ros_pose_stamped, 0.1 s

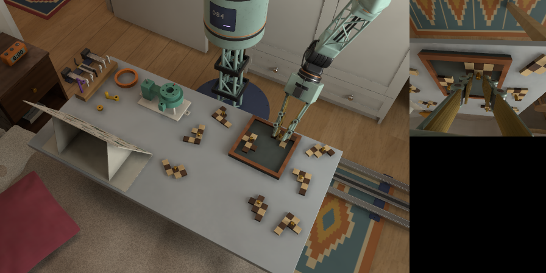R 446 426 54, 59 -9 -80, 14 99 0, 27. Camera 1377 594 1350, -49 -28 -83, -47 88 -1
pose: {position: {x: 0.4456, y: 0.4261, z: 0.0540}, orientation: {x: 0.066, y: 0.946, z: -0.024, w: 0.315}}
gripper: {position: 0.0272}

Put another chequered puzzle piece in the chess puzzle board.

pose: {position: {x: 0.4474, y: 0.4236, z: 0.0720}, orientation: {x: 0.066, y: 0.947, z: -0.024, w: 0.315}}
